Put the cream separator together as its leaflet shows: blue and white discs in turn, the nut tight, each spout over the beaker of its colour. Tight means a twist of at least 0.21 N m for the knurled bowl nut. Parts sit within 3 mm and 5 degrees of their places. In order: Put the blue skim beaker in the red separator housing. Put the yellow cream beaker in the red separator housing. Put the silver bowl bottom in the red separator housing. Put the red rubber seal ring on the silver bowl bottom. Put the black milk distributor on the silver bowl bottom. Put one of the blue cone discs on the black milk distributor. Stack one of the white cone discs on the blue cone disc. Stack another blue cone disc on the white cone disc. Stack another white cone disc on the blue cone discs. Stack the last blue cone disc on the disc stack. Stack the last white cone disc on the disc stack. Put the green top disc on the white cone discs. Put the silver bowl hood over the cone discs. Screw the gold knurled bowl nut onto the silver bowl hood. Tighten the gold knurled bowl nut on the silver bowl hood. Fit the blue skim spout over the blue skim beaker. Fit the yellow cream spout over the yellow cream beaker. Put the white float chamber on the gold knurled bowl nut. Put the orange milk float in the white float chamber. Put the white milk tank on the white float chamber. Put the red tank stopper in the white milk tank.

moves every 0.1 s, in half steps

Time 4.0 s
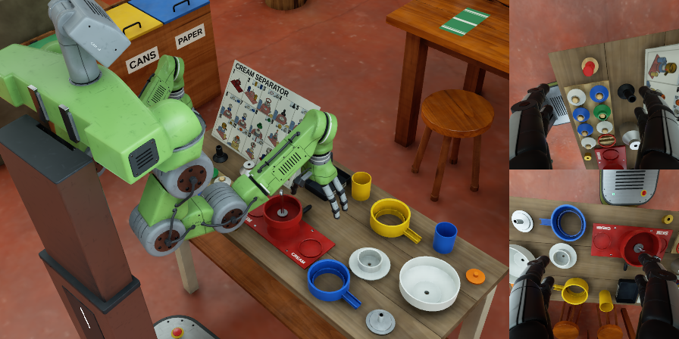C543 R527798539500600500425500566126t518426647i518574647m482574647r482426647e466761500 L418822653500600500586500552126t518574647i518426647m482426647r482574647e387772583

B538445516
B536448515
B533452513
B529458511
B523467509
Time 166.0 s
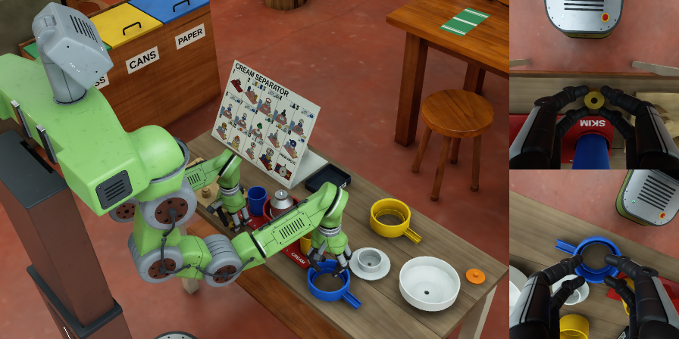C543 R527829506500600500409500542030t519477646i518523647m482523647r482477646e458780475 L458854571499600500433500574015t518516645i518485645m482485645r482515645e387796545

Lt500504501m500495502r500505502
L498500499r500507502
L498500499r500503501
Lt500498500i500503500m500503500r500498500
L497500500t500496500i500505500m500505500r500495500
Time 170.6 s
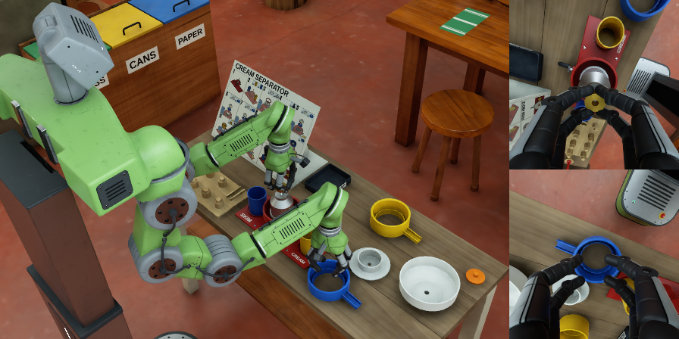C543 R527829506500600500409500542030t519477646i518523647m482523647r482477646e458780475 L498810567499600500450500414000t520508644i518492645m482493644r482511645e427771551

L498502499500478500500
L498506499500486500500
L497512500
L497516500500498497500
L496516502
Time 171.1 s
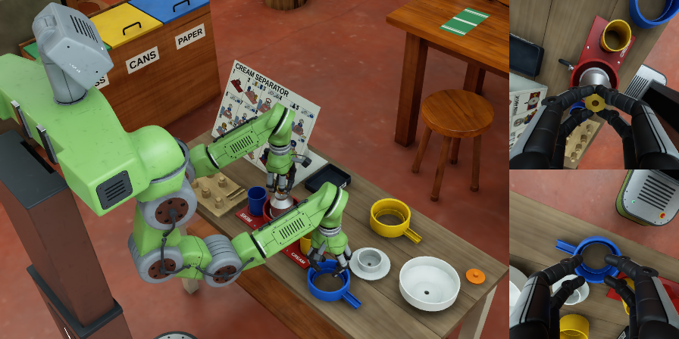C543 R527829506500600500409500542030t519477646i518523647m482523647r482477646e458780475 L498812566500600500458500409000t520509644i518493645m482493644r482511645e427773551

L494518500
hold
hold
L496510499
L496504499
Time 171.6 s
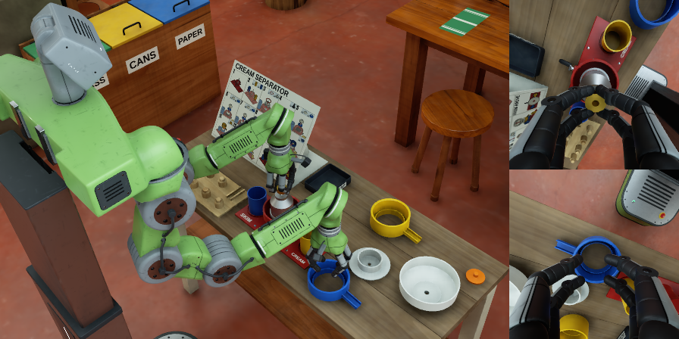C543 R527829506500600500409500542030t519477646i518523647m482523647r482477646e458780475 L498812567501600500458501409000t520509644i518493644m482493644r482511645e426773551

L494500500
L496496502
L496494502
L497494500
L497496500500500500500
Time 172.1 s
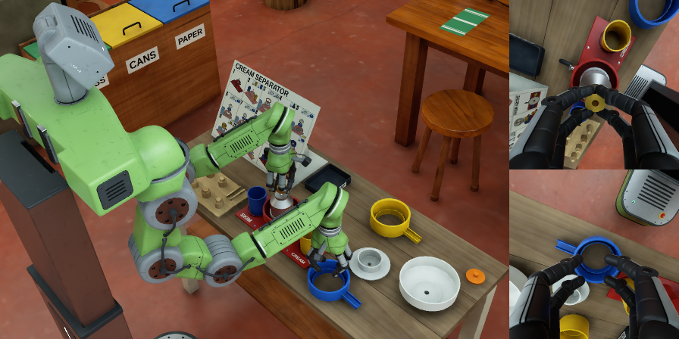C543 R527829506500600500409500542030t519477646i518523647m482523647r482477646e458780475 L498812567500600500458500409000t520509644i518492645m482493644r482511645e427773551

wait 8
L496498502
hold
hold
hold
L496498499
L496500499
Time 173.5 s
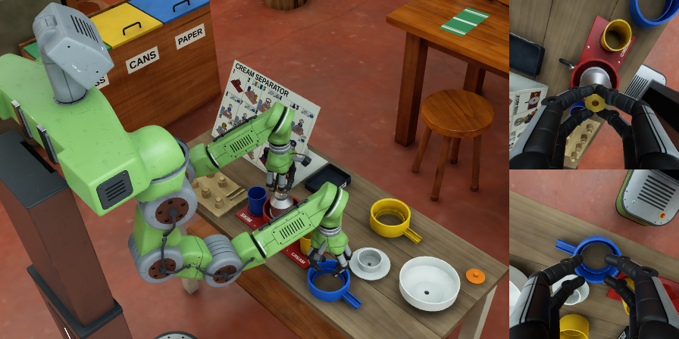C543 R527829506500600500409500542030t519477646i518523647m482523647r482477646e458780475 L498812567500600500458500409000t520509644i518492645m482493644r482511645e427772551

L496502499
L497506500
L497506500
L497508500
L497510500
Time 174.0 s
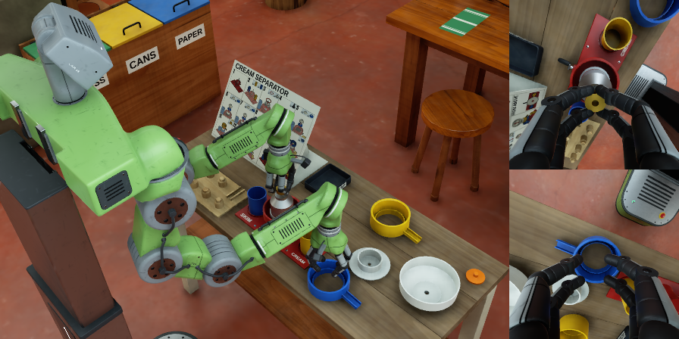C543 R527829506500600500409500542030t519477646i518523647m482523647r482477646e458780475 L498813567500600500458500409000t520509644i518492645m482493644r482511645e426773551

L499506502
L498502499500500500500
hold
hold
hold
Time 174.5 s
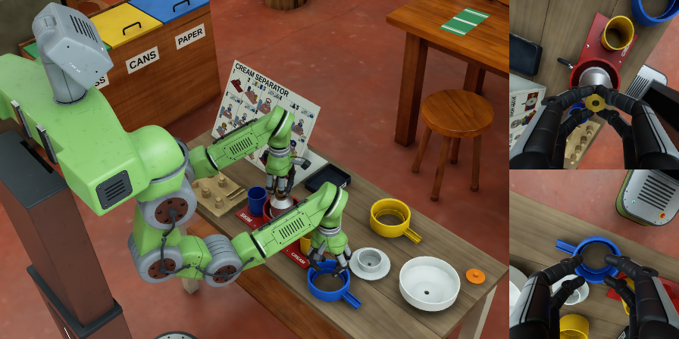C543 R527829506500600500409500542030t519477646i518523647m482523647r482477646e458780475 L498814567500600500458500409000t520509644i518493645m482493644r482511645e426774551

L498496499500548500500
L500496497500596500500
L500496497500622500500
L500496497498624499500
L500496497497624500500
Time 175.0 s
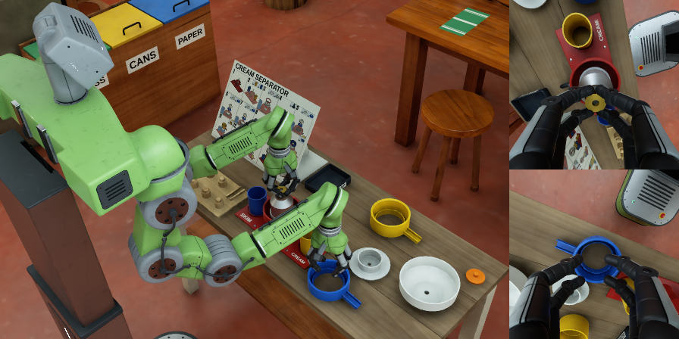C543 R527829506500600500409500542030t519477646i518523647m482523647r482477646e458780475 L498814567500600501407500463000t520509644i518492645m482493644r482511645e425772551

L498496499499624502500
L497496497500624500500
L497496497500624500500
Re502502501 L497496497500624500500e496478499
L496496499500624500500
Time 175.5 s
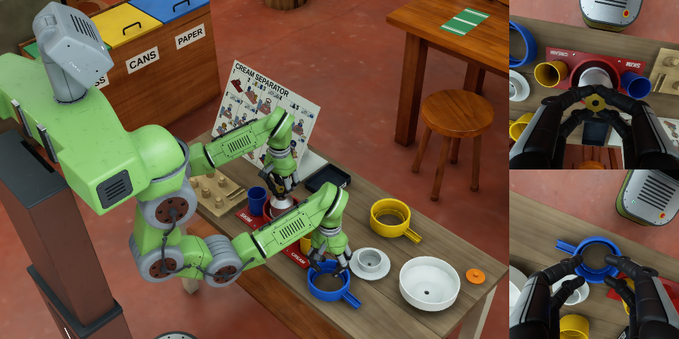C543 R527829506500600500409500542030t519477646i518523647m482523647r482477646e458781475 L498815566500600500425500566000t520509644i518492645m482493644r482511645e424769550

L496496499500624500500
L496496499500624500500
L496496502500622500500
L496496502500624500500
L496496502500624500500
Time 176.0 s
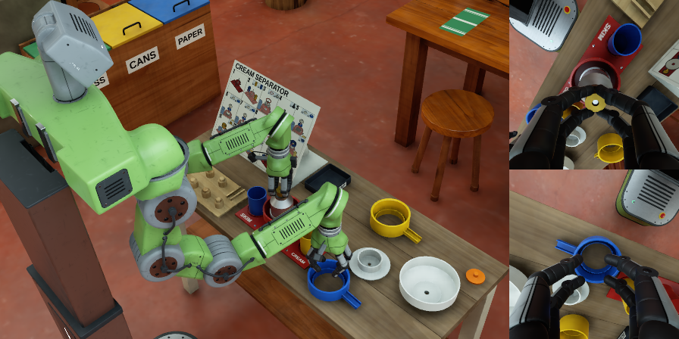C543 R527829506500600500409500542030t519477646i518523647m482523647r482477646e458781475 L497815566500600500535500594000t520509644i518492645m482493644r482511645e423765550

L496496502500624500500
L497496503500624500500
L497496503498624499500
L497496503498622499500
L497496503501622498500
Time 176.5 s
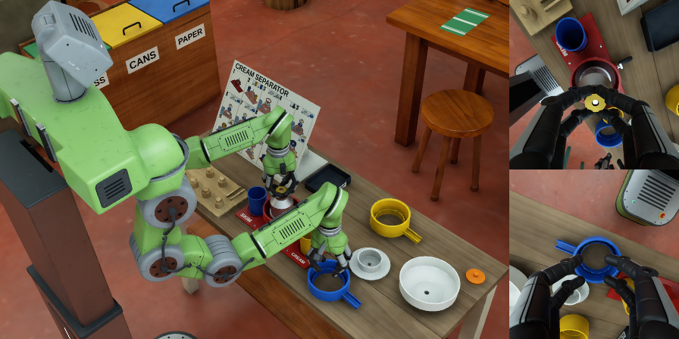C543 R527829506500600500409500542030t519477646i518523647m482523647r482477646e458781475 L497815566500600499599501513000t520508644i518492645m482493644r482511645e423761551

L499494502501624498500
L500494503498624499500
L500494503498624499500
L500494503500624497500
L500494500500624497500
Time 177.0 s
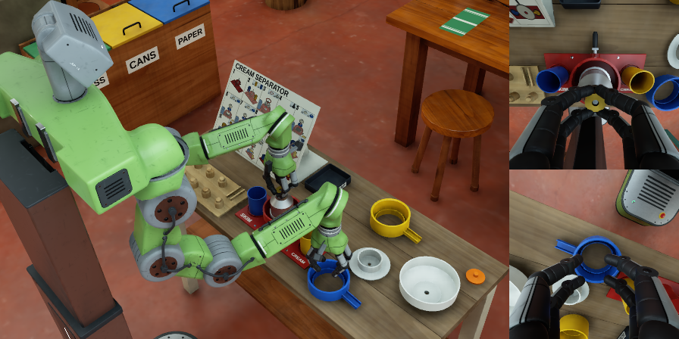C543 R527829506500600500409500542030t519477646i518523647m482523647r482477646e458781475 L497815567500600500557500418000t520508644i518492645m482493644r482511645e422757550

L500494500498624499500
L500494500500624500500
L500494500500614500500
L500494500498574499500
L498494499498530499500
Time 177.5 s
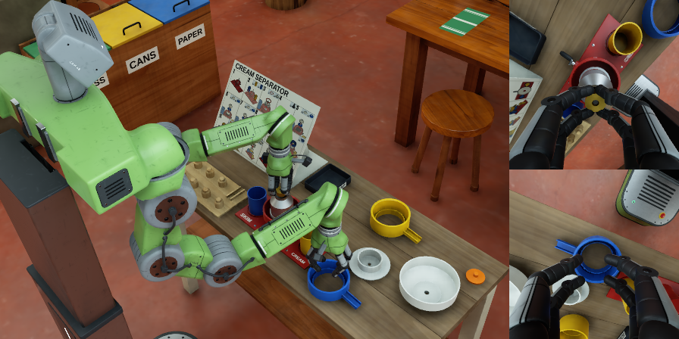C543 R527829506500600500409500542030t519477646i518523647m482523647r482477646e458781475 L498815567499600500475500403000t520508644i518492645m482493644r482511645e423753550

hold
L497498500500498500500
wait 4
Lt499490495i500519490m500517491r500480490
L497496500t499497498i500509495m500507496r500489495
Lt499506502i500495500m500494501r500502500
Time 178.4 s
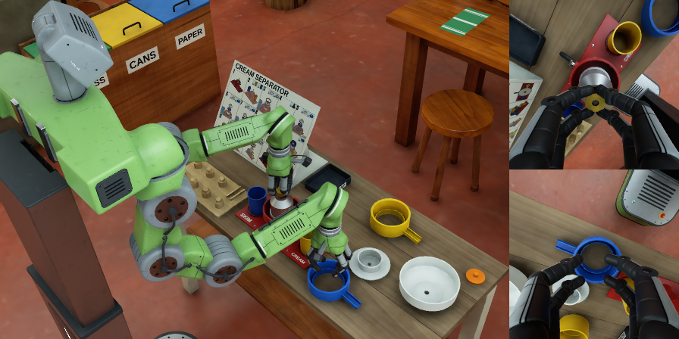C543 R527829506500600500409500542030t519477646i518523647m482523647r482477646e458781475 L498815567499600500473500404001t520509644i518492645m482493644r482511645e423753550

L497496500500492500500t499511502i500489501m500488502r500508501
L497496500500452500500t499511502i500488502m500487502r500509501
L496498499500410500500t499509502i500489502m500488502r500508501
L494500500500386500500t499503501i500496501m500495501r500504501
L494500500500382500500t500499500m500499500r500501500
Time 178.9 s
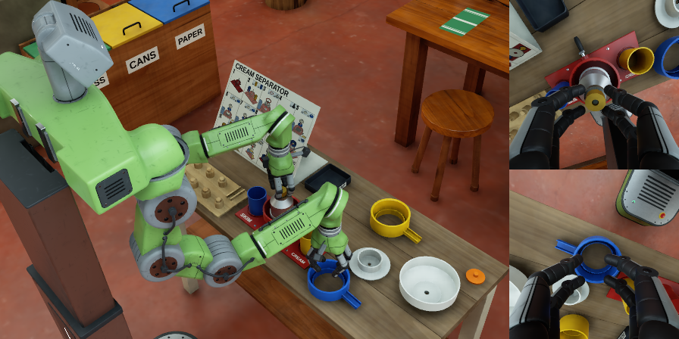C543 R527829506500600500409500542030t519477646i518523647m482523647r482477646e458781475 L498814567500600500535500406026t518521647i518479647m482479647r482521647e422755551

L496498499500380500500t500498500i500501500m500502500r500499500
L496498499502380501500i500501500
L496498499502380501500m500501500
L497498497500380500500
L498500499501380498500
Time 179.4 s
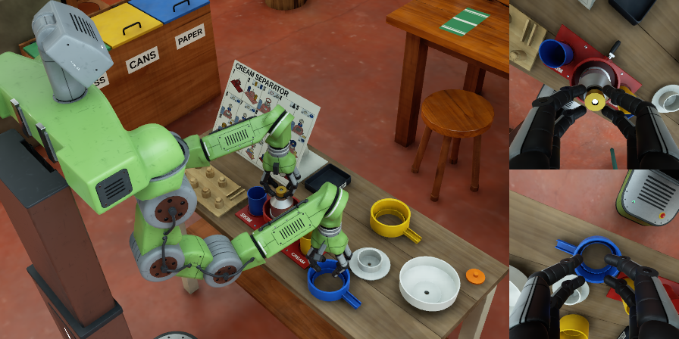C543 R527829506500600500409500542030t519477646i518523647m482523647r482477646e458781475 L497814567500600499597500475023t519520647i518480647m482480647r482520647e422760551

L498500499500380500500
L497498500500380500500
L497498500500380500500
L497498500502380501500
L498498499500382500500
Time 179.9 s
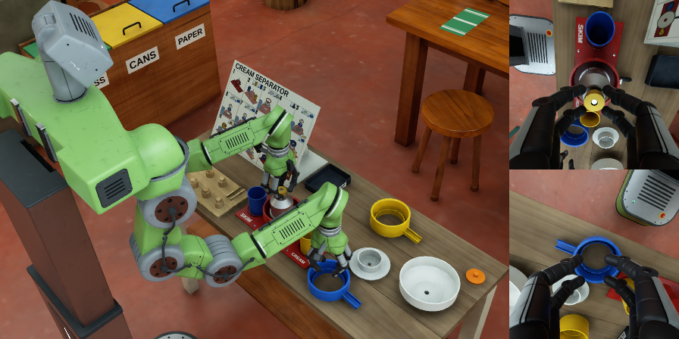C543 R527829506500600500409500542030t519477646i518523647m482523647r482477646e458781475 L497814567500600500561500579023t519520647i518480647m482480647r482520647e423765551

L497498500500382500500
L497498500500380500500
L497498500500380500500
L497500500500380500500
L497498500500380500500
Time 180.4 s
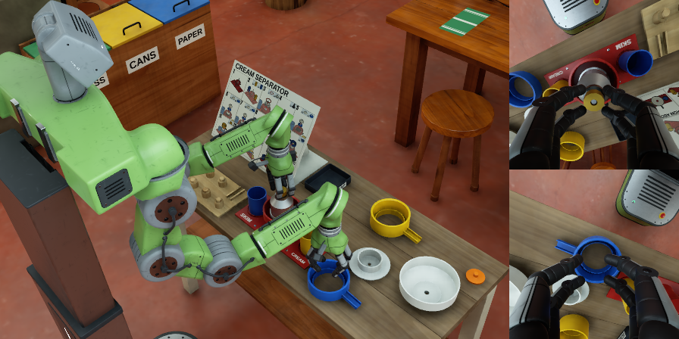C543 R527829506500600500409500542030t519477646i518523647m482523647r482477646e458781475 L497814567501600500460500592023t519520647i518480647m482480647r482520647e424769551

L497498500500382500500
L497498500500382500500
L497498500500380500500
L497498500500380500500
L497498500500382500500
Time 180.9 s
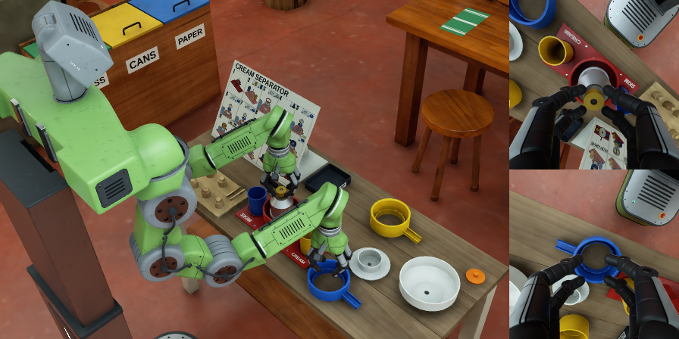C543 R527829506500600500409500542030t519477646i518523647m482523647r482477646e458781475 L498814567500600500402500521023t519520647i518480647m482480647r482520647e425772551

L497498500500382500500
L497498500500380500500
L497498500500380500500
L497498500500388500500
L497498500500428500500
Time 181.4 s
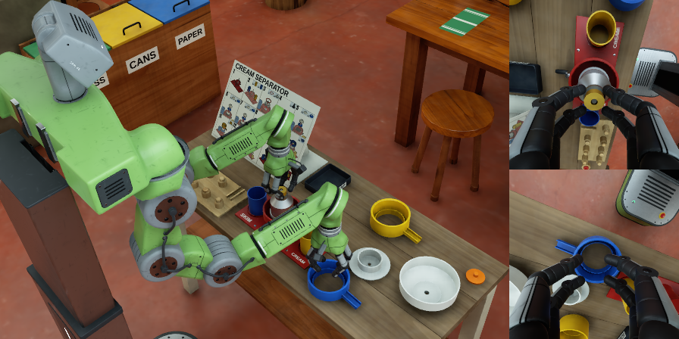C543 R527829506500600500409500542030t519477646i518523647m482523647r482477646e458781475 L498814566500600500438500421023t519520647i518480647m482480647r482520647e426774551

L497498500500470500500
hold
L497498500
Lt500497500i500503500m500503500r500497500
L497500500t500495500i500505500m500505500r500495500
Lt500495500i500505500r500495500
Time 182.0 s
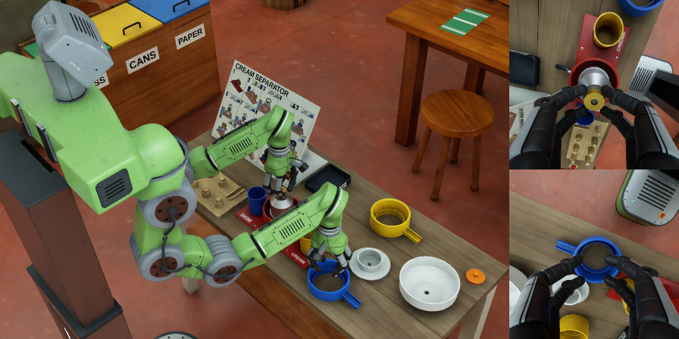C543 R527829506500600500409500542030t519477646i518523647m482523647r482477646e458781475 L498814567500600500443499418018t519517647i518482647m482483647r482518647e426774551

L497500500t500495500i500505500m500505500r500495500
Lt500495500i500505500m500505500r500495500
Lt500495500i500505500m500505500r500495500
L497498500500508500500t500500499i500501500m500505500r500500499
L497498500500548500500t500496497i500506497m500506497r500494497
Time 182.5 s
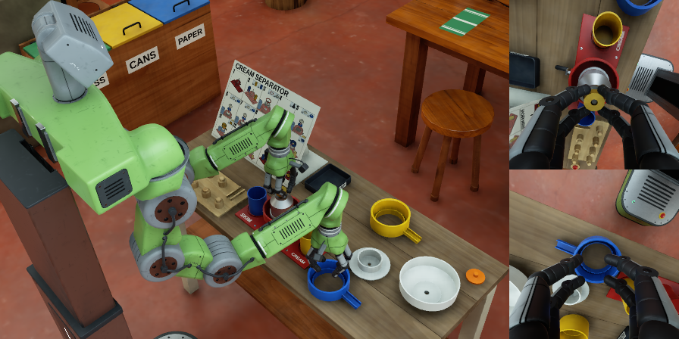C543 R527829506500600500409500542030t519477646i518523647m482523647r482477646e458781475 L498814567499600500439499421009t519512647i518487647m482488647r482514647e426774551

L497500500500590500500t500491496i500512495m500511495r500487495
L496500499500614500500t500488495i500517492m500515492r500483493
L496498499500620500500i500515493
L497498500498620499500
L497496500498620499500t499491496
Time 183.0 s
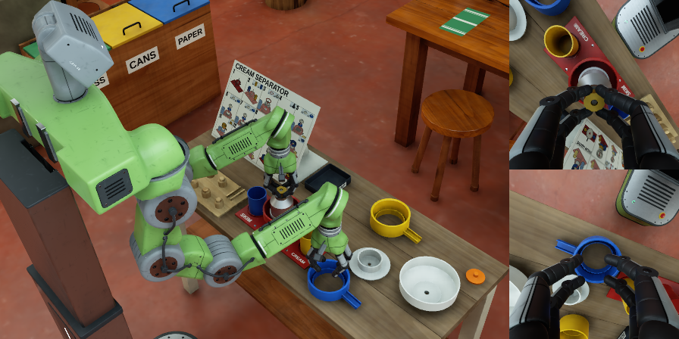C543 R527829506500600500409500542030t519477646i518523647m482523647r482477646e458781475 L498815567500600500400500509003t520509645i518490646m482491645r482510646e425773551

L497496500498620499500
L497498500500620500500
L497498500500620500500
L497496500500620500500
L497496500498618499500
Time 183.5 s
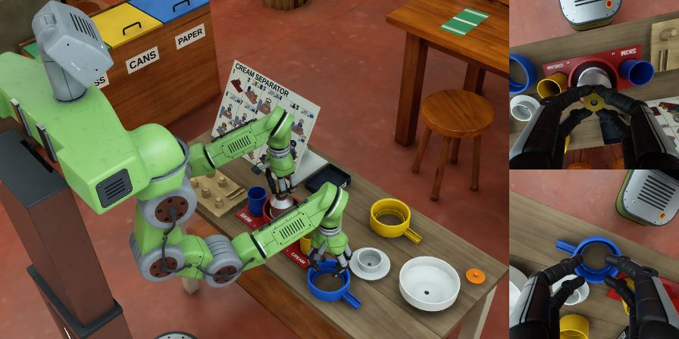C543 R527829506500600500409500542030t519477646i518523647m482523647r482477646e458781475 L498815566500600500460500592003t519509645i518490646m482491645r482510645e424770551

L497498500498618499500
L496498502500620500500
L496496502500620500500
L497498500500620500500
L497498500498620499500
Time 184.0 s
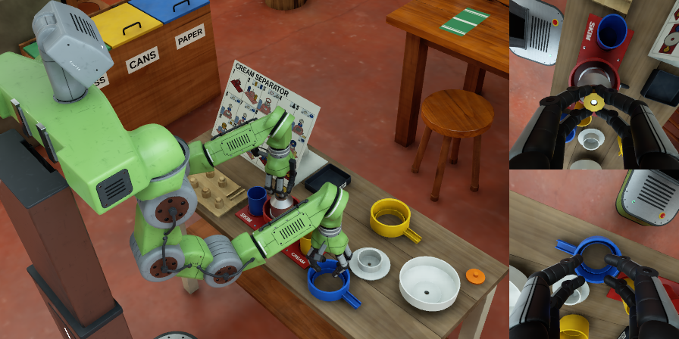C543 R527829506500600500409500542030t519477646i518523647m482523647r482477646e458781475 L498815566500600500560500580003t519508645i518490646m482491645r482510645e424767551

L496496502498620499500
L496498502498620499500
L497498500501620498500
L497496500501618498500
L496496502500620500500
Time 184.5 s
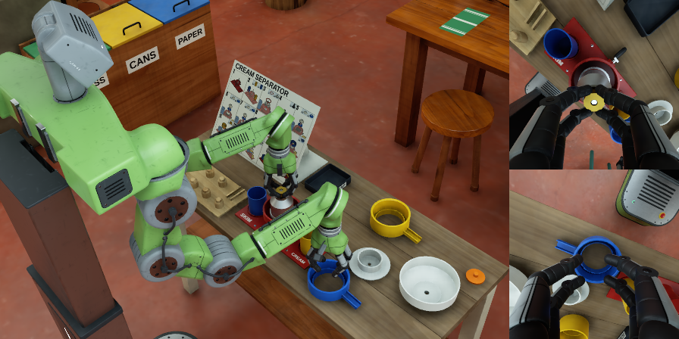C543 R527829506500600500409500542030t519477646i518523647m482523647r482477646e458781475 L498815566500600500600500497003t519508645i518490646m482491645r482510645e423764550

L496498502498620499500
L497498500498620499500
L497496500500618500500
L497496500500620500500
L497498500500614500500
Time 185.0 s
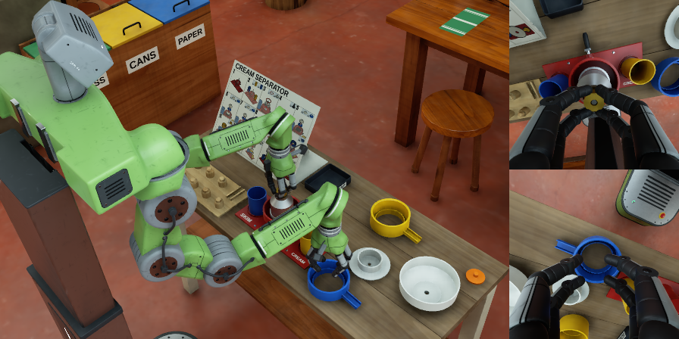C543 R527829506500600500409500542030t519477646i518523647m482523647r482477646e458781475 L498815567500600500537500407002t519508645i518490646m482491645r482510645e423759550

L497498500498588499500
L497496500500560500500
L497496500500544500500
L497498500500540500500
L497496500498538499500
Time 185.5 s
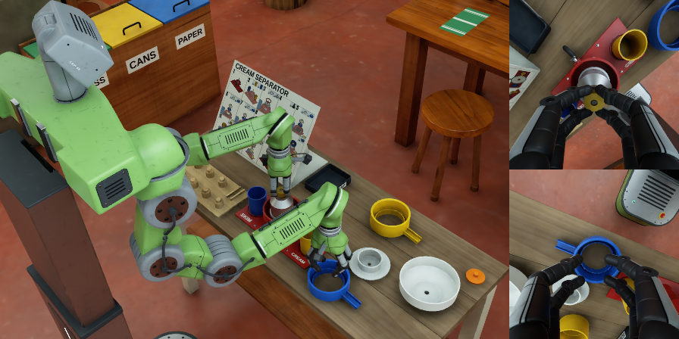C543 R527829506500600500409500542030t519477646i518523647m482523647r482477646e458781475 L498815567500600500488500401002t519508645i518490645m482491645r482510645e422757550

L497496500500536500500
L497498500500524500500
hold
hold
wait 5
Lt499492496i500514494m500512494r500487494
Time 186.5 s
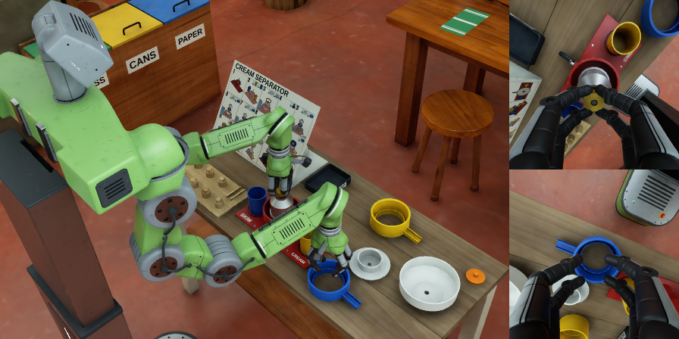C543 R527829506500600500409500542030t519477646i518523647m482523647r482477646e458781475 L498815567500600500474500403002t519508645i518490645m482491645r482510645e422756550

L497496500t499497498i500508497m500506497r500493497
Lt499505500i500498500m500496500r500503500
L497496500500492500500t499510501i500491501m500490501r500509501
L497496500500454500500t499510501i500490501m500490501r500510501
L497498500500410500500t499509501i500491501m500490501r500509501
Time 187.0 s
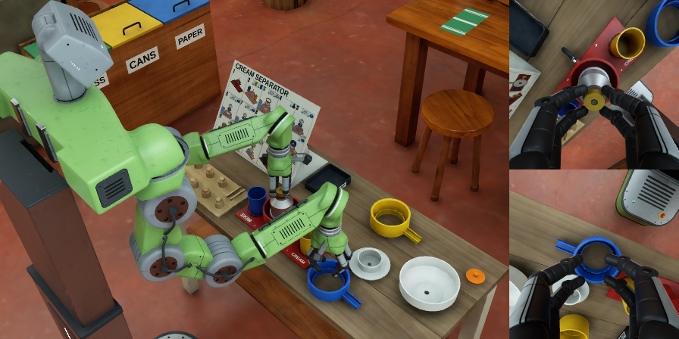C543 R527829506500600500409500542030t519477646i518523647m482523647r482477646e458781475 L498814567500600500495500400021t518519646i518482647m482482646r482518646e423756550

L497500500500386500500t500503501i500496501m500496501r500504501
L497500500500380500500i500499500m500499500r500501500
L497498500502380501500t500498500i500501500m500501500r500499500
L497498500502380501500
L496498499501380498500
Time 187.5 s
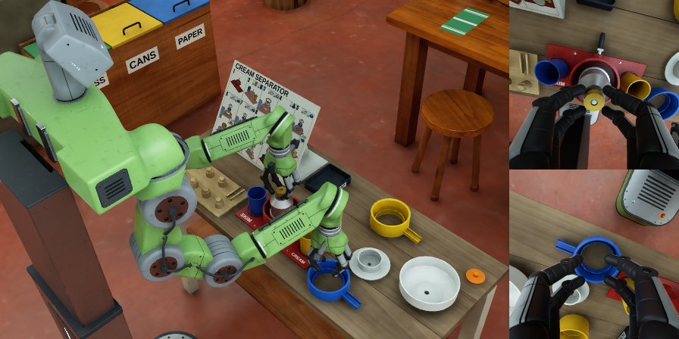C543 R527829506500600500409500542030t519477646i518523647m482523647r482477646e458781475 L498815567499600500585500447023t518519647i518480647m482480646r482520647e423761551

L496498499501380498500
L497498500500382500500
L497498500500380500500
L497500500500380500500
L497500500500380500500
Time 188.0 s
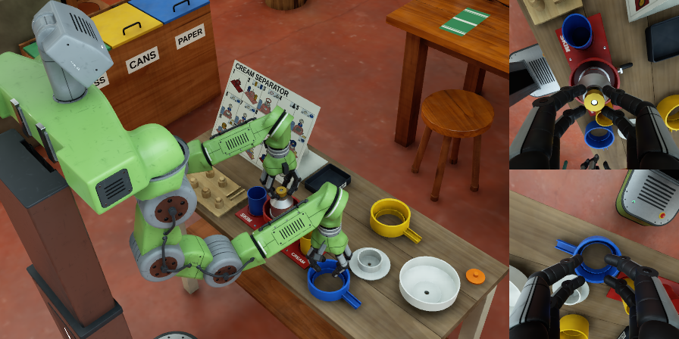C543 R527829506500600500409500542030t519477646i518523647m482523647r482477646e458781475 L497815567500600500588500548023t518519647i518480647m482480646r482520647e423766551

L497498500500380500500
L497498500502380501500
L497498500502380501500
L497498500500380500500
L497498500500380500500
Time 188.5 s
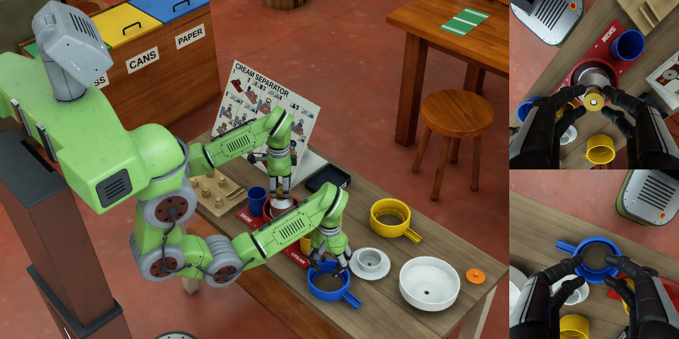C543 R527829506500600500409500542030t519477646i518523647m482523647r482477646e458781475 L497815567500600500500500600023t518519647i518480647m482480646r482520647e424769551

L497500500500380500500
L497498500500380500500
L497500500500380500500
L497498500500380500500
L497498500500380500500
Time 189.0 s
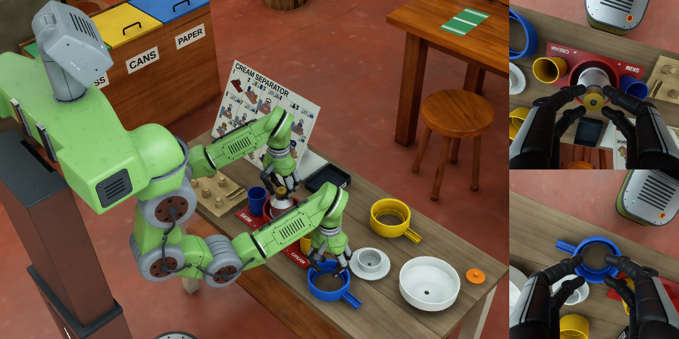C543 R527829506500600500409500542030t519477646i518523647m482523647r482477646e458781475 L497815567500600500418500558023t518519647i518480647m482480646r482520647e425772551

L497496500501380498500
L497498500501380498500
L497498500500380500500
L497500500500380500500
L497498500500380500500
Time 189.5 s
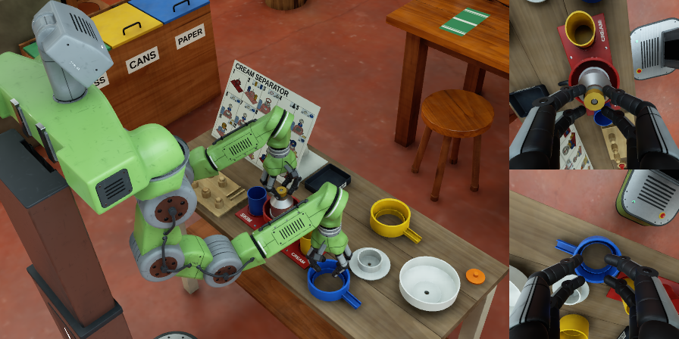C543 R527829506500600500409500542030t519477646i518523647m482523647r482477646e458781475 L498815567500600500410500456023t518519647i518480647m482480646r482520647e426774551

L496498499500388500500
L497496500500428500500
L497500500500472500500
hold
hold
L497498500500500500500t500497500i500503500m500502500r500497500
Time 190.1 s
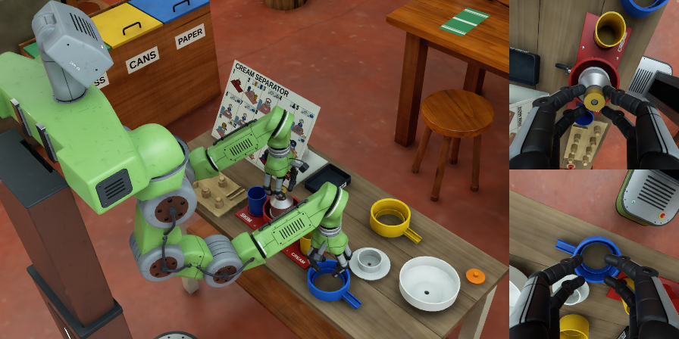C543 R527829506500600500409500542030t519477646i518523647m482523647r482477646e458781475 L498815567500600500445500417023t518519647i518480647m482480646r482520647e426775551

L496500499t500495500i500506500m500505500r500495500
Lt500495500r500495500
Lt500495500i500506500m500505500r500495500
Lt500495500i500506500m500505500r500495500
L497498500500508500500t500499500i500501499m500505500r500495500
